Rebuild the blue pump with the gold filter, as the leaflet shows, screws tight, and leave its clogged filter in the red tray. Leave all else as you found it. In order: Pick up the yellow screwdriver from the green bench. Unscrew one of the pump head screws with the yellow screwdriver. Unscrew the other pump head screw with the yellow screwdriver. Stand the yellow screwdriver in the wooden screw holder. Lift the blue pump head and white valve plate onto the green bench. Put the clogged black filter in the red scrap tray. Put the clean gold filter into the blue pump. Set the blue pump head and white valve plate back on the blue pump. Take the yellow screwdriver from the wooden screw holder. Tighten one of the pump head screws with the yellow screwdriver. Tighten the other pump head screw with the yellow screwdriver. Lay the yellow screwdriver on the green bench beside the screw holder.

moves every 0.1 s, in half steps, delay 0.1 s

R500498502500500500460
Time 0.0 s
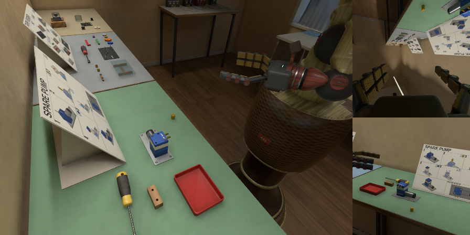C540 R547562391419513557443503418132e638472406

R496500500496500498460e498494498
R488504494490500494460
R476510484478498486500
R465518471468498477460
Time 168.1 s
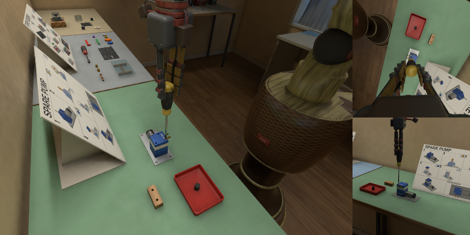C540 R498564354499600500435499424031e590454388

R502508502
R502508502
hold
Re496512498
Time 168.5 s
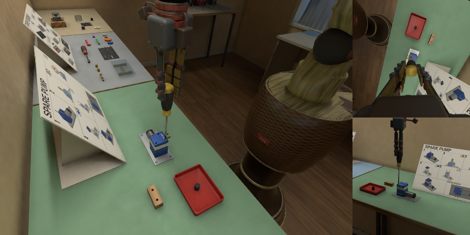C540 R498565354499600500435499424031e589454388

hold
hold
hold
R502502502500548500500
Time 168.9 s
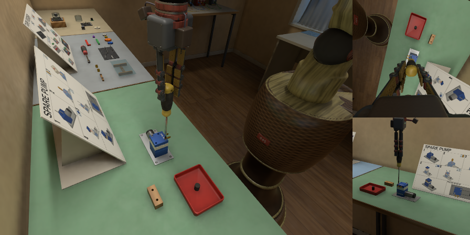C540 R498565354499600500435499424031e589454388

R504502502500596502500
R504502502500622502500
R504502502500624502500
R502502504500626500500
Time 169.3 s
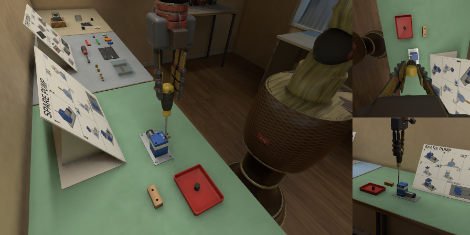C540 R499565354499600501403499476031e589454388

R502502504500626500500
R502502504500626500500
R504502504500626500500
R504504504500626500500
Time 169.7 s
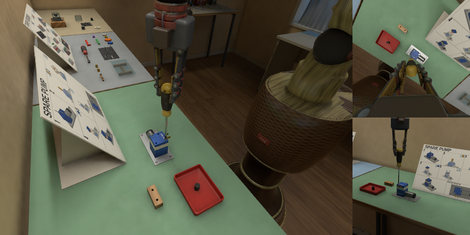C540 R498565354500600501419499558031e589455388

R504504502500626500500
R504504502502626500500
R504504502502626500500
R504504502500626500500
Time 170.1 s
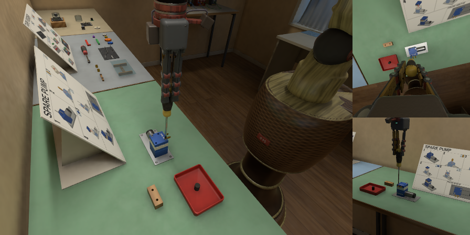C540 R498565354501600501492499600031e588455388

R504504502500626500500
R504504502500626500500
R504504502500624500500
R502504502500624498500
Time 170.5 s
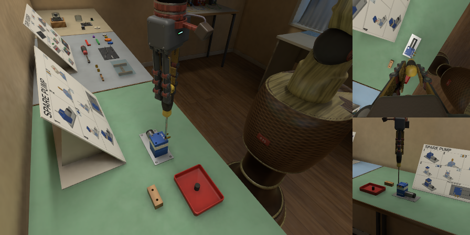C540 R499565354501600500571500571031e589455388

R502504502500626498500
R504504502500626500500
R504504502500626500500
R504504502500626500500
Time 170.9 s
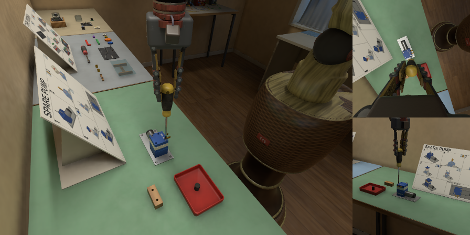C540 R498565354500600499600500493031e589454388

R502502502500618500500
R504496502500578500500
R504490502500526500500
R504490502500458500500
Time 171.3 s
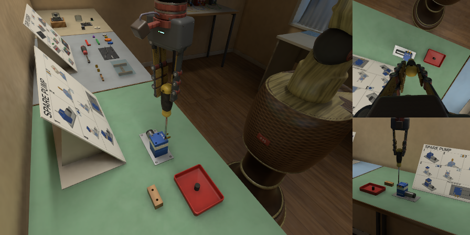C540 R498565354500600499575500433031e589454389

R504490502500406498500
R504494502500378498500
R502496502500372498500
R502496500498370500500
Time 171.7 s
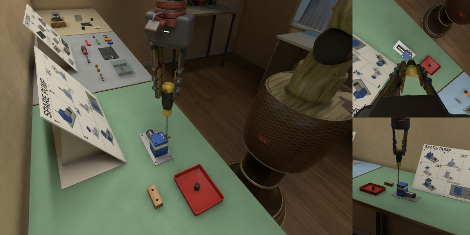C540 R499564354501600499600499491031e589454388

R502496500498370500500
R502496502500372500500
R502496504500372500500
R502496502500372500500
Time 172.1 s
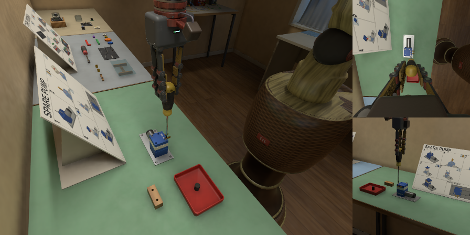C540 R499564354501600500569499572031e589454388

R502496502500370500500
R502498502500370500500
R502498502500372500500
R502496502500372500500
